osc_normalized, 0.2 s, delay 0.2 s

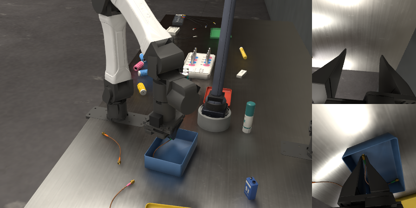R 148 -90 32, -3 0 -100, 24 97 -1, 8. L 398 296 129, 2 -5 -100, 3 100 -5, 75. Camera 876 107 558, -82 -28 -49, -32 95 0

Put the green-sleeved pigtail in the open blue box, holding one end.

[0.003, -0.002, -0.006, 0.000, 0.000, 0.000, 1.00, 0.000, 0.000, 0.000, 0.000, 0.000, 0.000, -1.00]
